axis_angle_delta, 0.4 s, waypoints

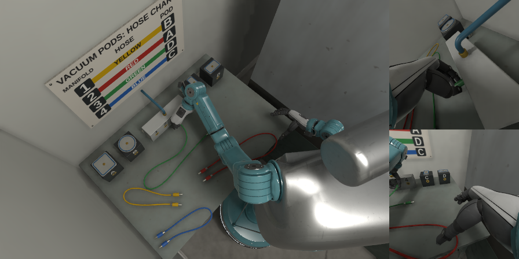R 323 14 131, -6 63 -77, 100 8 -1, 96, tips 15 -12 123, 21 106 124, 4 106 125. L 415 450 51, 7 0 -100, 72 -69 5, 9, tips 14 -35 124, 24 -59 125, 7 -58 125. Base. Camera -51 426 1181, 35 -4 -94, -10 -100 1

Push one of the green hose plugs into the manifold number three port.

right position: 0.0 0.0 0.0
left position: 1.0 0.5 0.3; rotation: -0.01 -0.09 1.00 3.5; gripper: 0.0; thumb: 0.4 -3.3 -1.6; index: -0.3 1.7 -0.7; middle: -0.1 1.6 -0.8
